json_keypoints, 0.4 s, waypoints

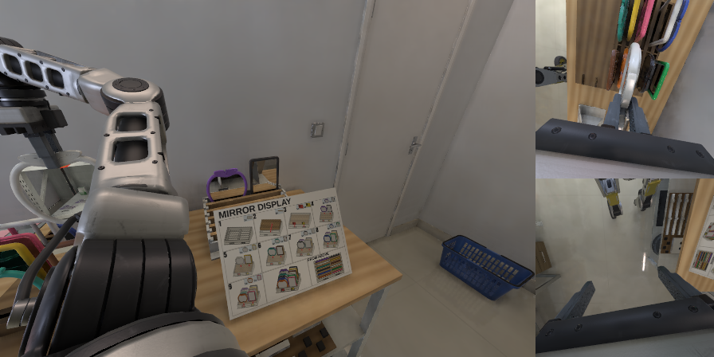R 323 -110 405, 0 0 -100, 0 100 0, 110. L -88 685 421, 0 0 -100, 23 97 0, 15. Base. Head 55 25. Camera 93 76 562, 52 74 -42, 82 -57 0
{"right": {"points": [323.1, -110.0, 524.5, 323.2, -174.8, 404.4, 323.2, -44.8, 404.7]}, "left": {"points": [-88.1, 685.2, 540.9, -84.0, 701.9, 420.9, -92.0, 667.8, 421.0]}, "base": [0.0, 0.0, 0.000], "head": [0.961, 0.436]}

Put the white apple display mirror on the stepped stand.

{"right": {"points": [323.2, -110.1, 524.5, 323.2, -174.9, 404.3, 323.2, -44.9, 404.6]}, "left": {"points": [-88.1, 685.1, 541.0, -85.7, 694.4, 421.0, -90.3, 675.0, 421.0]}, "base": [46.2, -0.2, -0.017]}
